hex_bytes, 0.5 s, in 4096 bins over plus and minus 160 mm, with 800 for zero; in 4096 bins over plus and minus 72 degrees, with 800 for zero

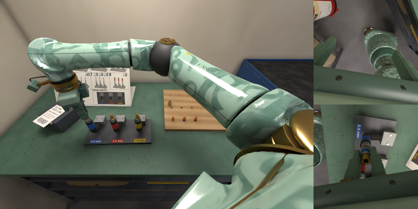R -263 346 311, 0 100 0, -38 0 92, 19. L -409 215 -46, 0 100 0, 77 0 64, 110. Base. Head -40 44. Camera 514, 0 69 72, 100 0 0

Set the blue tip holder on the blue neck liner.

7F98067E8800800800FFF800800800800800800000800800800800800
